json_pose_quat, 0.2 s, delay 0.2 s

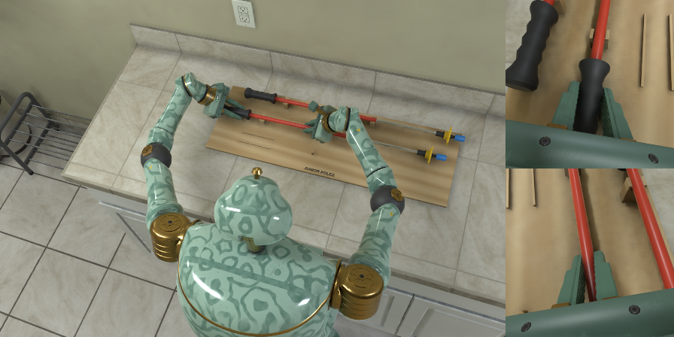R 632 53 33, 17 66 -73, 97 -1 22, 13. L 634 301 33, 17 -68 -71, -97 1 -25, 27. Base. Camera -293 -273 1523, 42 26 -87, 33 -94 -13
{"right": {"position": [0.632, 0.053, 0.033], "rotation": [0.173, -0.632, -0.682, -0.325], "gripper": 0.013}, "left": {"position": [0.634, 0.301, 0.033], "rotation": [0.176, 0.616, -0.690, 0.337], "gripper": 0.027}, "base": [0.000, 0.000, 0.000]}

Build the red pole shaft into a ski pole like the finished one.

{"right": {"rotation": [0.172, -0.631, -0.683, -0.325], "gripper": 0.000}, "left": {"position": [0.634, 0.278, 0.034], "rotation": [0.176, 0.615, -0.690, 0.338], "gripper": 0.000}}
